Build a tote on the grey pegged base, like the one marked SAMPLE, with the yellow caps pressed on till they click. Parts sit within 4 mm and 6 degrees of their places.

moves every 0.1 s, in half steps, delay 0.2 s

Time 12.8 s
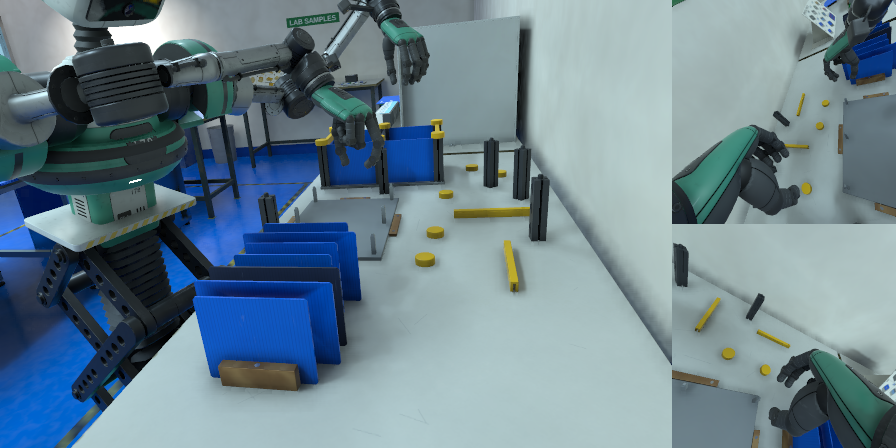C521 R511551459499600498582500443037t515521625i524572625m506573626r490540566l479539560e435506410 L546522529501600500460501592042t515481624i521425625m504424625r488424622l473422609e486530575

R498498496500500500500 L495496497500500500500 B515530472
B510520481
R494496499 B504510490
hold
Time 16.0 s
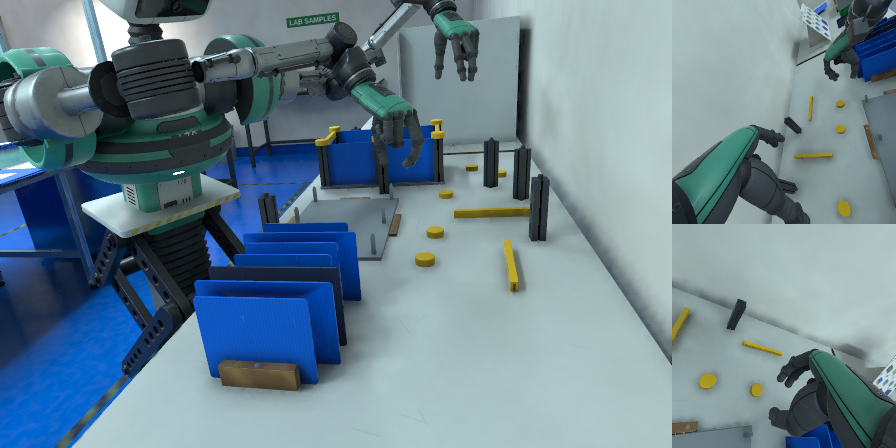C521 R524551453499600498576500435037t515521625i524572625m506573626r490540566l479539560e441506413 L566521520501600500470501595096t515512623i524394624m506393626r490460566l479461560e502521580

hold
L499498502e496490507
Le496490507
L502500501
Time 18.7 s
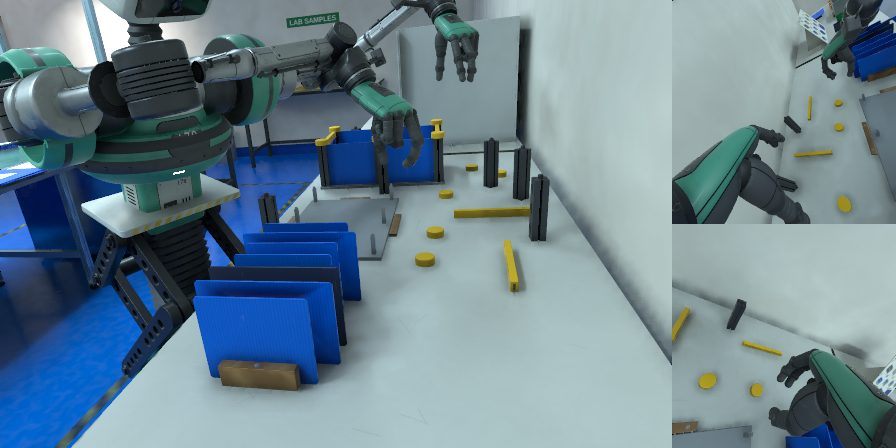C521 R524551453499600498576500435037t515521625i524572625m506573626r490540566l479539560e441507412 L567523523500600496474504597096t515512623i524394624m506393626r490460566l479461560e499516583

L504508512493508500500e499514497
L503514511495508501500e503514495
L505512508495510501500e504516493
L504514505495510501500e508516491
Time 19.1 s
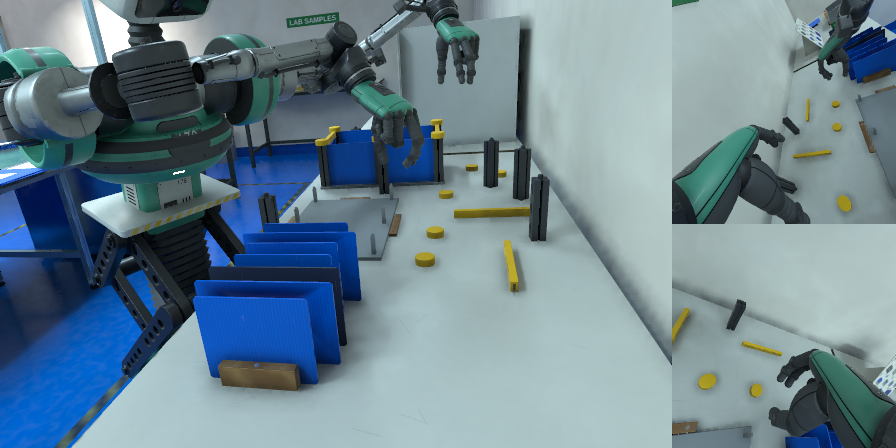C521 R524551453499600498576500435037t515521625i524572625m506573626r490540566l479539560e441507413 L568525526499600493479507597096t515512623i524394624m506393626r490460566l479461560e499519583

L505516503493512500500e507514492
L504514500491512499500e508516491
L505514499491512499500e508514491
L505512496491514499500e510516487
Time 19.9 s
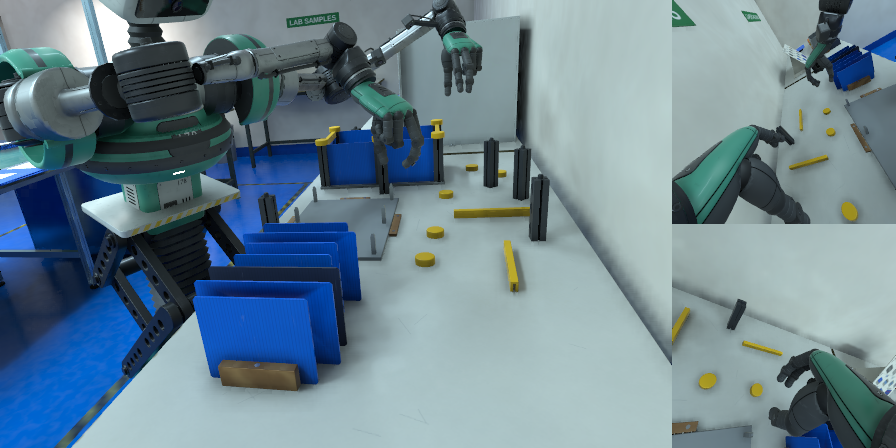C521 R524551453499600498576500435037t515521625i524572625m506573626r490540566l479539560e441507413 L570531526496598483496517598096t515512623i524394624m506393626r490460566l479461560e503525578

L507506481492514498500e518510478
L511506481495512497500e521504477
L516504481497510498500e519500476
L519502484e518494478
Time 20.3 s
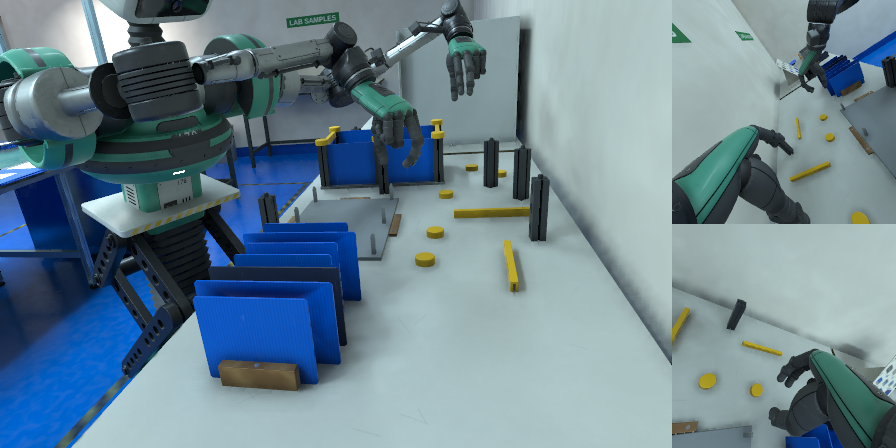C521 R524551453499600498576500435037t515521625i524572625m506573626r490540566l479539560e441507413 L572533523496597477508523597096t515512623i524394624m506393626r490460566l479461560e507527574

L522500487502500501500e518492478
L526500492504496500500e518490478
L530498497506492501500e517484480
L531494500506490501500e517482480
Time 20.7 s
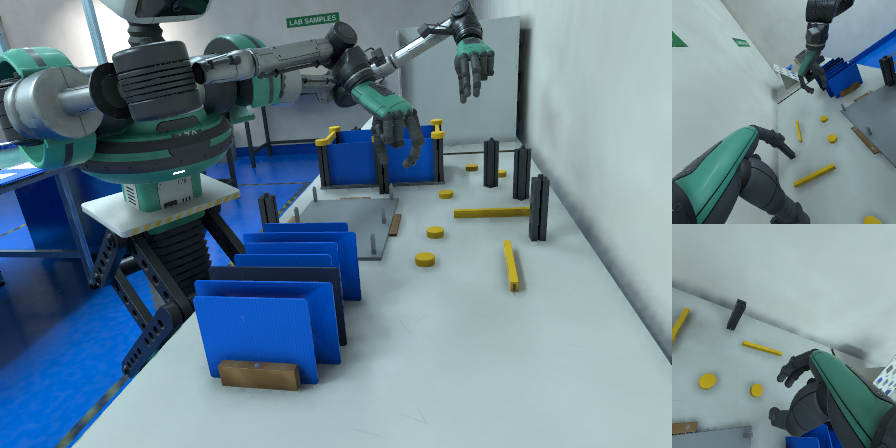C521 R524551453499600498576500435037t515521625i524572625m506573626r490540566l479539560e441507413 L576533520495597478510523597096t515512623i524394624m506393626r490460566l479461560e511525569

L528494503507488500500e514482485
L527492505507488500500e510480487
L527490509507488500500e512474488
L527488514508488498500e512476488
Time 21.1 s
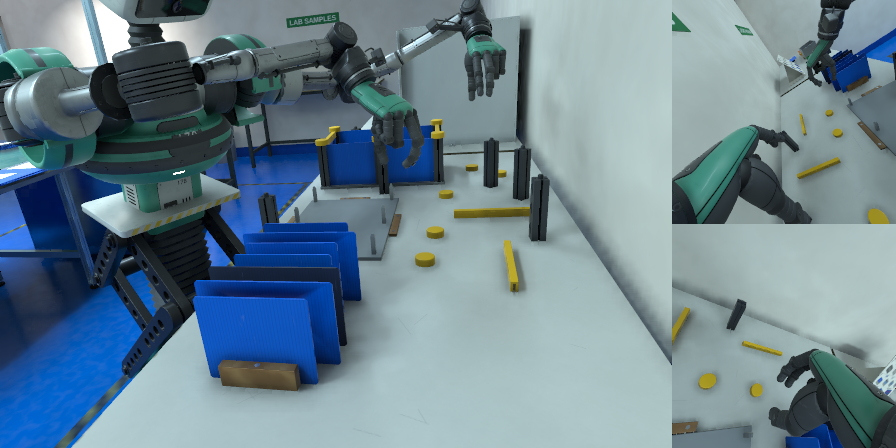C521 R524551453499600498576500435037t515521625i524572625m506573626r490540566l479539560e441507413 L582533521496598482503519598096t515512623i524394624m506393626r490460566l479461560e514521566

L526486515508488498500e509476489
L522486518508488498500e507476492
L520482521508488498500e506476494
L521484524508488498500e504478493
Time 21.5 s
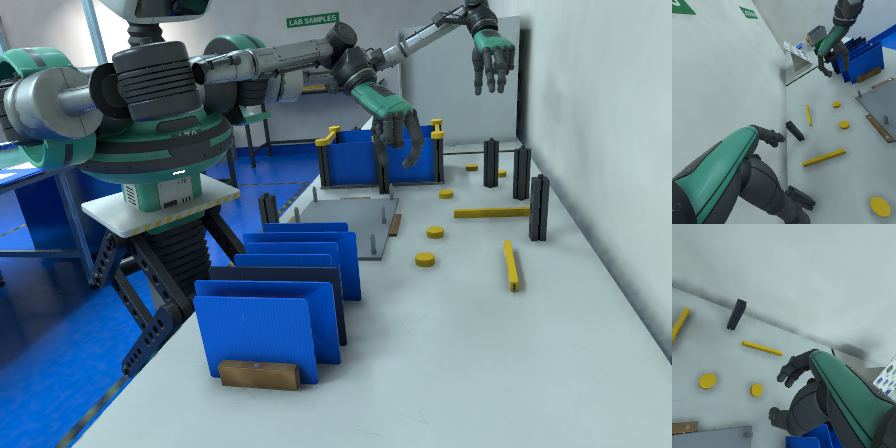C521 R524551453499600498576500435037t515521625i524572625m506573626r490540566l479539560e441507413 L587531524497599487494513599096t515512623i524394624m506393626r490460566l479461560e515517563

L520484526508486498500e505478496
L517482526507488500500e500476496
L513482529507488500500e499478497
L511482528505488499500e500480500
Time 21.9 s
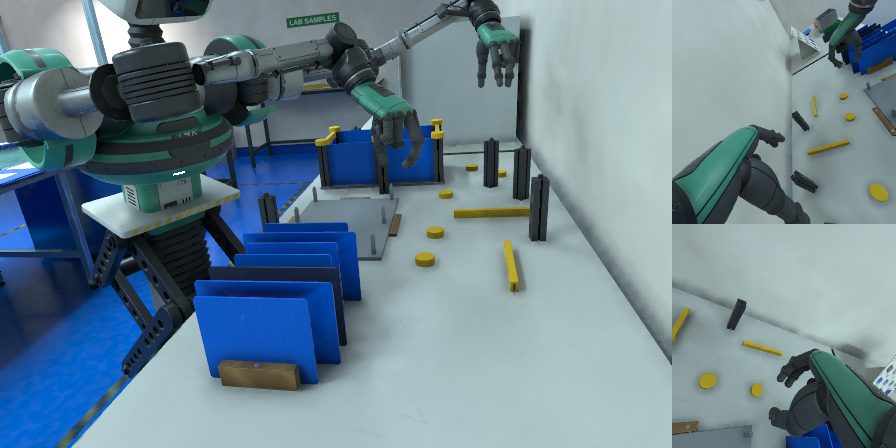C521 R524551453499600498576500435037t515521625i524572625m506573626r490540566l479539560e441507413 L592528529499600492485508599096t515512623i524394624m506393626r490460566l479461560e516512562

L510484529507488497500e501484503
L510486529505488499500e499486502
L510486527505490499500e499486502
L506486525504492498500e499486502
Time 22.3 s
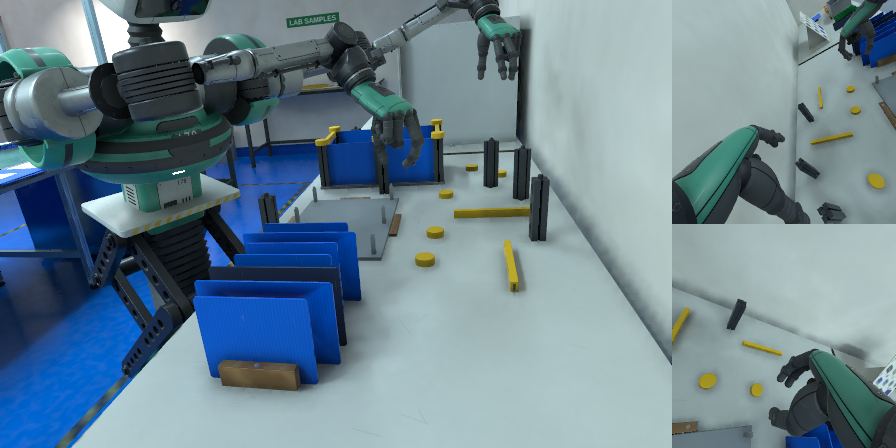C521 R524551453499600498576500435037t515521625i524572625m506573626r490540566l479539560e441507413 L594525536500600496477504597096t515512623i524394624m506393626r490460566l479461560e516508562

L504488524504492498500e498490499
Re502500501 L504490521503492499500e497488501
L504492516503494499500
L502492513503494499500
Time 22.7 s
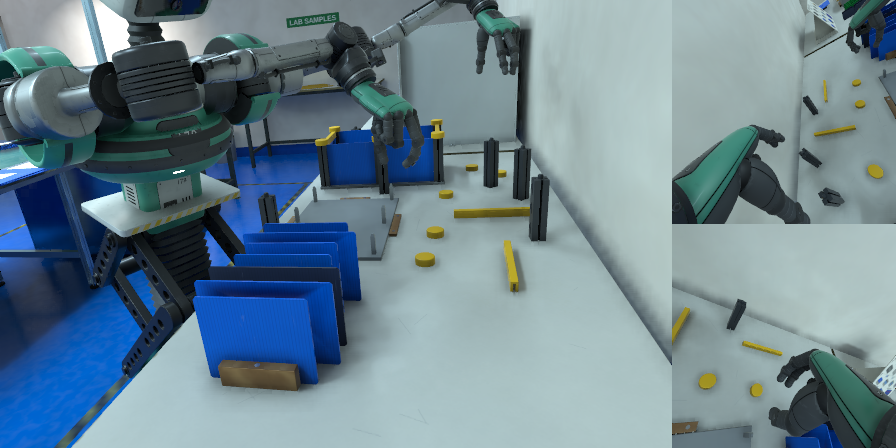C521 R524551453499600498576500435037t515521625i524572625m506573626r490540566l479539560e441507413 L595523541501600498471502596096t515512623i524394624m506393626r490460566l479461560e515506562

L501494510
L499496509
hold
hold
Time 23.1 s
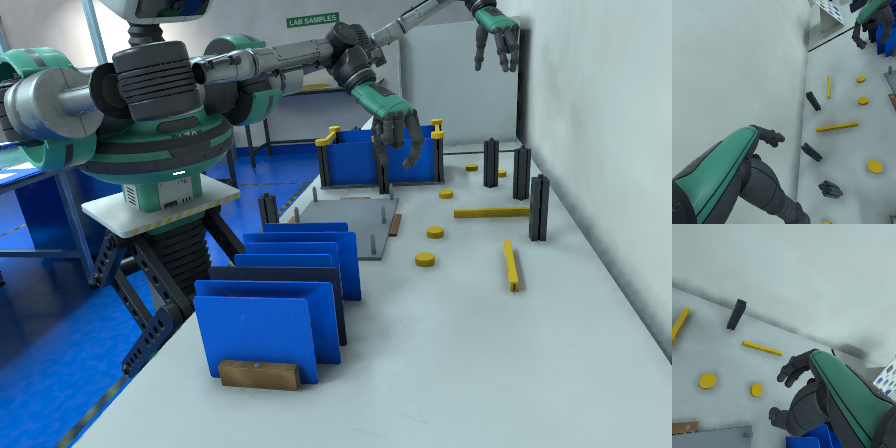C521 R524551453499600498576500435037t515521625i524572625m506573626r490540566l479539560e441507413 L596522543501600500468501595096t515512623i524394624m506393626r490460566l479461560e515505562

hold
R495488490 L500518500
R487476476500502500500t500498500i500502500m500502500e485478479 L500542500t500497501i500503501m500503500
R471472443500506500500t500497500i500503500m500503500e466474452 L499580502500498500500t500492501i500508501m500509499
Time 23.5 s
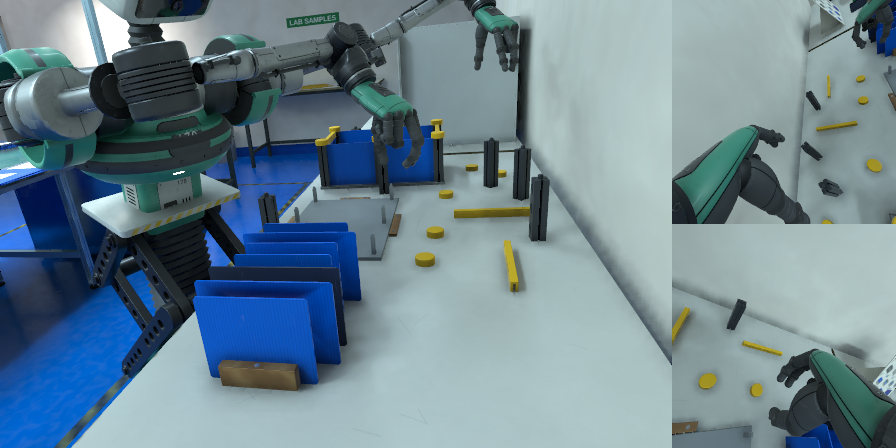C521 R524550452499600498576500435037t515521625i524572625m506573626r490540566l479539560e441506412 L596523544501600500468501595096t515512623i524394624m506393626r490460566l479461560e515505563

R456478411500508500500e451480431 L499608502t500488501i500511501m500512500
R443488382500510500500 L497624501t500489501i500512500m500512500
R438494370501510498500 L498620499t500488500i500511500m500513500
R434500365502512501500 L498596499t500488500i500512500m500512500
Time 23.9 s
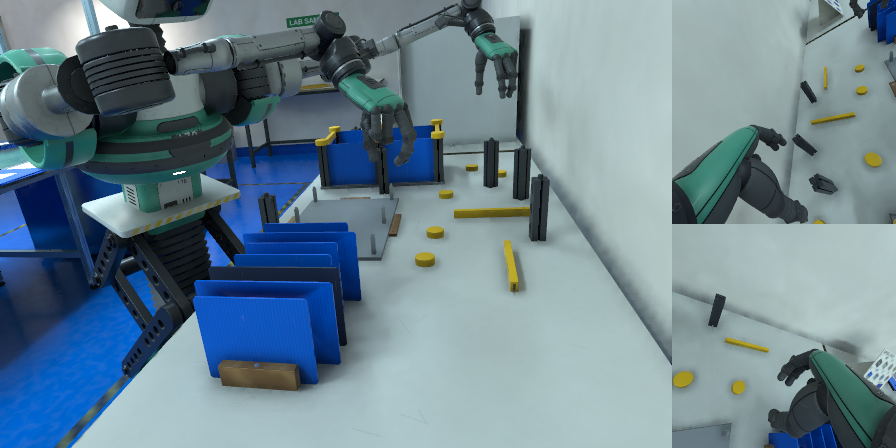C521 R516546436499600498572499431042t515519625i524575625m506575626r490540566l479539560e431502399 L596542544501600500467500594081t515501624i524406626m506405625r490460566l479461560e511512570

R434500365502512501500 L499564502t500489500i500512500m500512500
R434498365500512500500 L499530502t500488500i500511500m500512500
R434500365500512500500 L499510502t500495500i500502500m500503500
R434500365500512500500 Lt501479497i499508499m500509498r500499498l500500498
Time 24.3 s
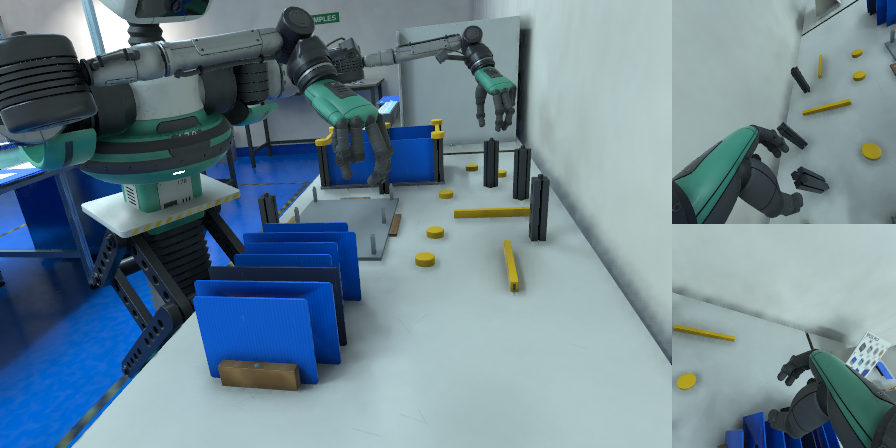C521 R503546408500600499566500425042t515518625i524575625m506576626r490540566l479539560e412504383 L596557544501600500467500594053t515488625i524420625m506420625r490460566l479461560e509514573

R436500366500512500500 Lt500499500i500503500m500502500r500499500l500499500
R436498366500512500500 Lt500497500m500503500l500500501
R435498368500510500500 Lt500506501r500500501l500500501
R435500370500510500500
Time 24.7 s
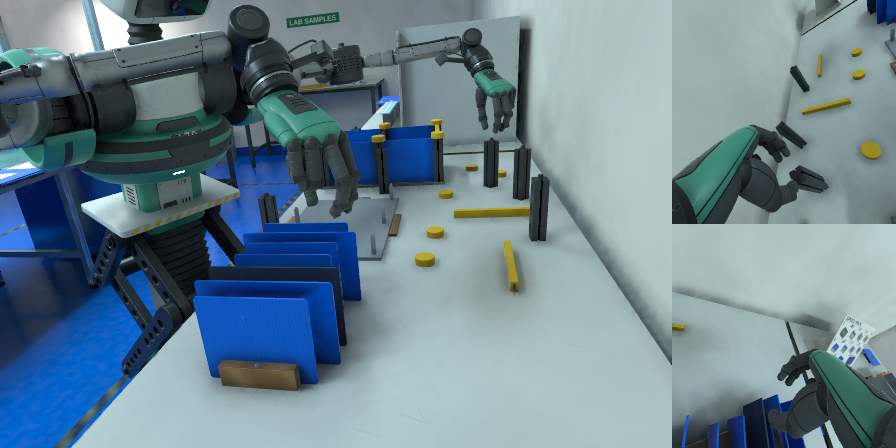C521 R490546381500600500560500420042t515518625i524575625m506576626r490540566l479539560e393506375 L596557544501600500467500594039t515479624i524425625m506425625r490459565l479461559e509514573

R440500378500510500500 Lt500502500
R453500404500510500500
R469498435 L500500500
R485500467
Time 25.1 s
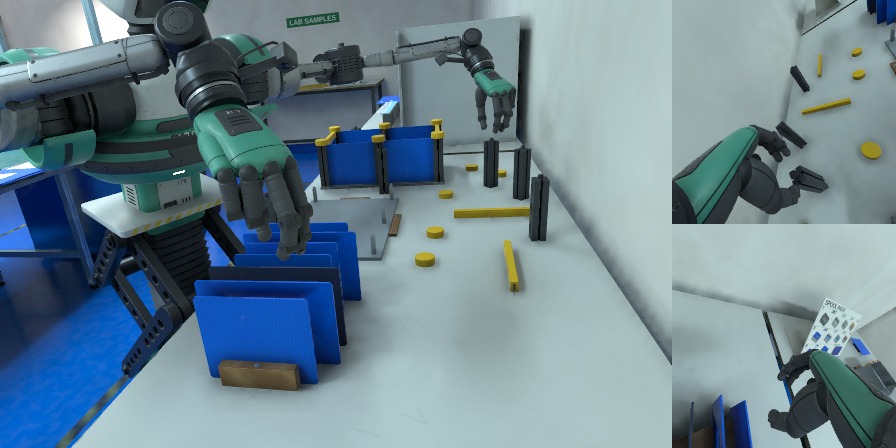C521 R478546356500600500554500416042t515518625i524575625m506576626r490540566l479539560e379508373 L596557544501600500467500594042t515482624i524425626m506425625r490459566l478461560e509514573

hold
hold
R501498503
hold
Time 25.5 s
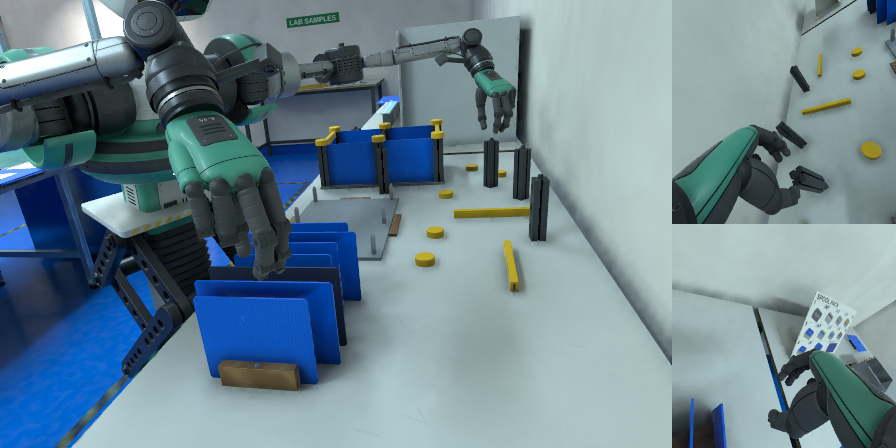C521 R476546352500600500554500416042t515518625i524575625m506576626r490540566l479539560e377508373 L596557544501600500467500594042t515482624i524425626m506425625r490459566l478461560e509514573

hold
hold
R502498501
hold
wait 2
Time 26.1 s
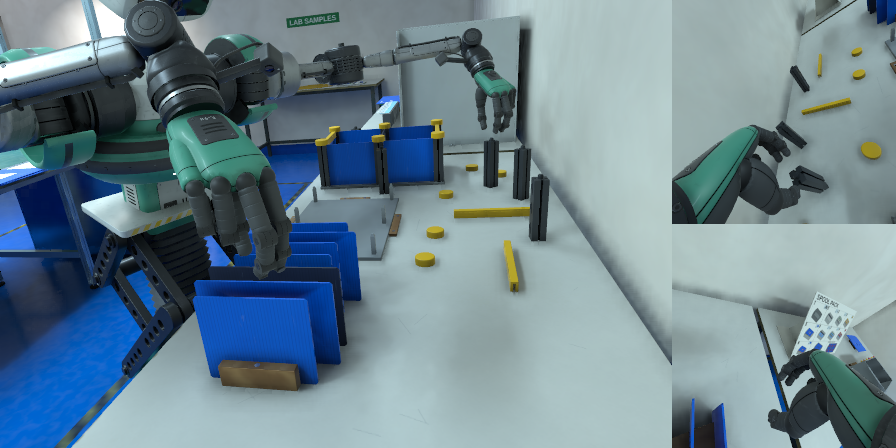C521 R476546352500600500554500416042t515518625i524575625m506576626r490540566l479539560e377508373 L596557544501600500467500594042t515482624i524425626m506425625r490459566l478461560e509514573

L498508499499498502500t500498500i500501500
L498518499499496502500t501487498i499506499m500505499r500500499l500500499
L497532501499494502500t500498500i500503500m500502500r500501500l501500500
L499540502499494502500t501490498i499506499m500505499l500500499
L499548502t499504501i500499501m500500501r500500501l500500501
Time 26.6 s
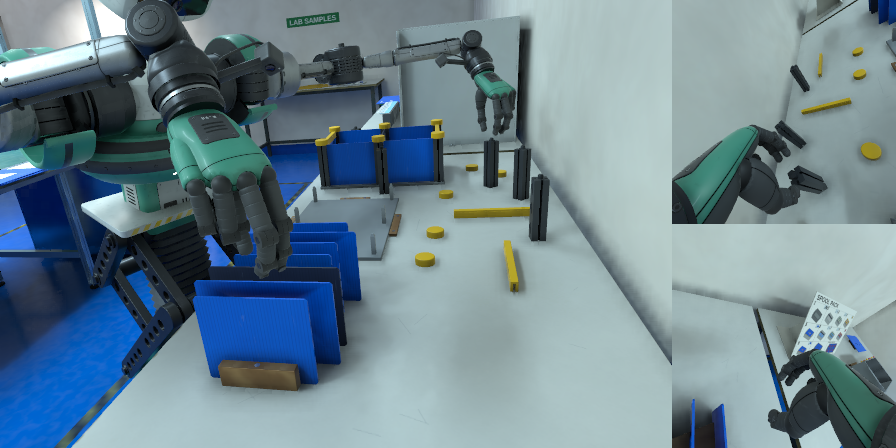C521 R477546352500600500554500416042t515518625i524575625m506576626r490540566l479539560e377508373 L596559543500600499465501594033t516476624i523428625m506427625r490459565l478461559e508514574

L500550500
L500544500i501498500
L500530500
L497516501t500501500
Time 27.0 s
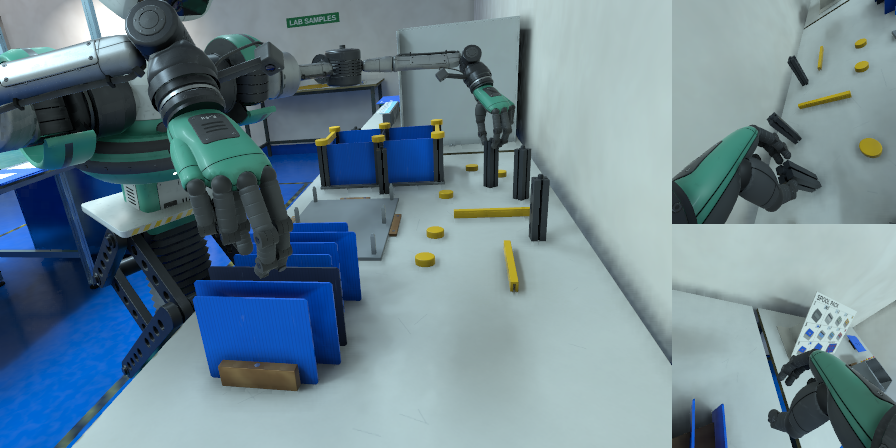C521 R477546352500600500554500416042t515518625i524575625m506576626r490540566l479539560e377508373 L596569544499600499463501593034t515477624i523428626m506428625r490460566l478461560e508516573

hold
L499500502
hold
hold
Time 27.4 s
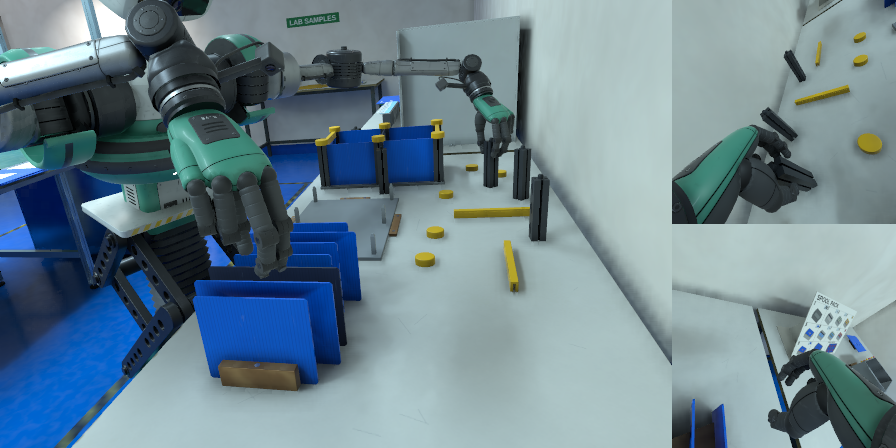C521 R476546352500600500554500416042t515518625i524575625m506576626r490540566l479539560e377508373 L595572544500600499463501593035t515478624i524428625m506428625r490460566l478461560e508516574

hold
Lt500496500i500502500m500504500
Lt500495500i500504500m500505500
Lt500495500m500505500
Lt500495500i500504500m500505500
Lt500496500i500504500m500505500
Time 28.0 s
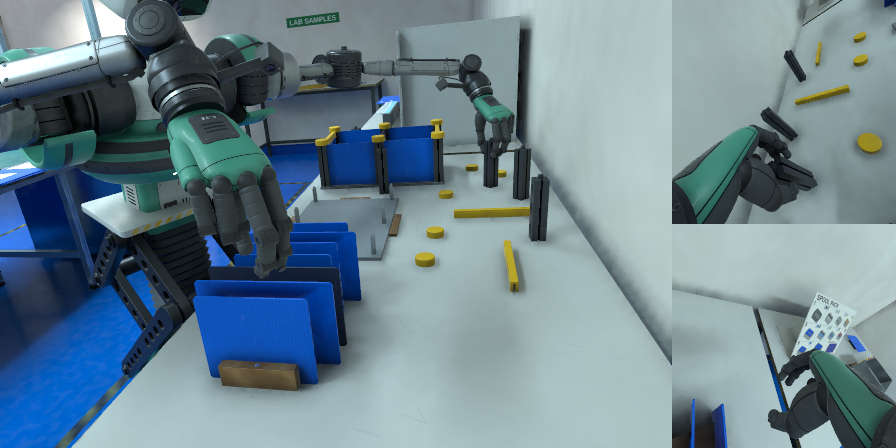C521 R477546352500600500554500416042t515518625i524575625m506576626r490540566l479539560e377508373 L596572544500600499463501593028t515475624i524431625m506432626r490460566l478461560e508516574

Lt500499500i500504500m500503500
Lt500501499i500504500m500500499
Lt500495499i499500500m500503499l501500499
Lt501487497i499502499m500506498r500500498l501500498
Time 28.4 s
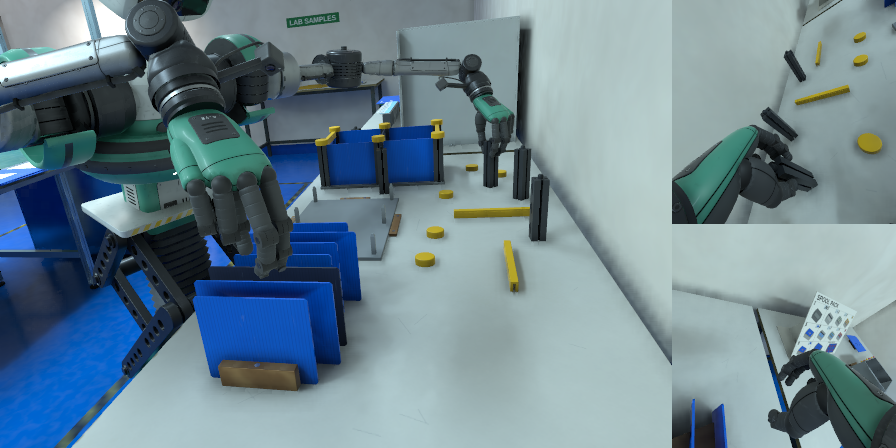C521 R476546352500600500554500416042t515518625i524575625m506576626r490540566l479539560e377508373 L596572544500600499463501593024t515474625i524435625m506435626r490460566l478461560e508516574

Lt502481495i499505498m500509497r500500497l501500497
L498496499t502482495i499507498m500509496
L494482499500502500500t501483495i499508498m500510496r500500497l501500497
L481466496500506500500r500500497
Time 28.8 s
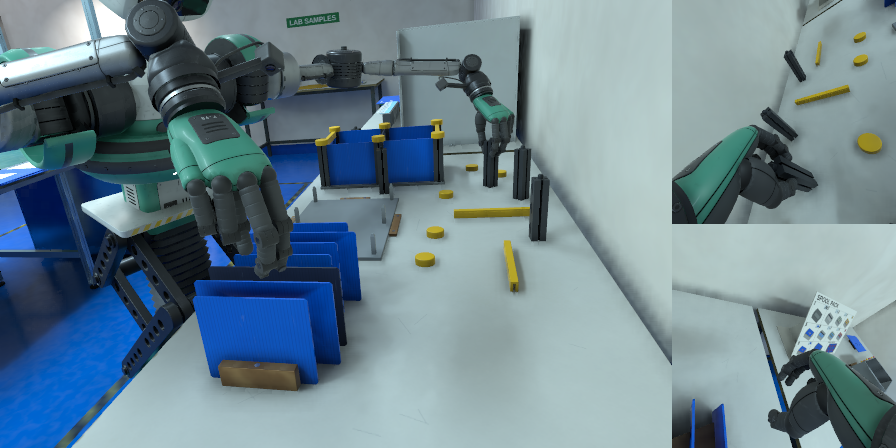C521 R477546352500600500554500416042t515518625i524575625m506576626r490540566l479539560e377508373 L596572544500600499463501593021t515471624i524434625m506435626r490460564l479461558e508516574

L448452490500514500500l500500498
L414448484500522500500i499507498r500500497l500500498e446484559
R497498501 L387452479497528501500e428490566
L370462476497534501500r500500497l500499498e421492562
